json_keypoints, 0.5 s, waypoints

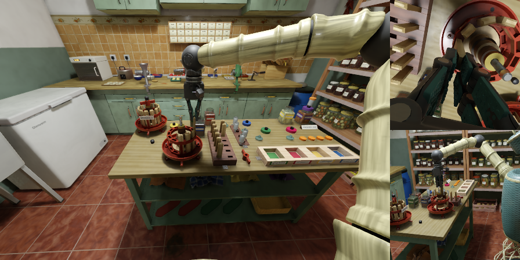R 675 -95 216, 0 -1 -100, 12 99 -1, 9. Base. Head -9 33. Camera 138 -14 488, 83 -13 -54, -16 -99 0
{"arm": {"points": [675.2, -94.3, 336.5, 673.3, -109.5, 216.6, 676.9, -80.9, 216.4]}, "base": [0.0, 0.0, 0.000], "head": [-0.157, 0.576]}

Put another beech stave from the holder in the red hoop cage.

{"arm": {"points": [675.4, -94.3, 281.0, 674.1, -105.0, 161.1, 676.6, -85.1, 161.0]}}
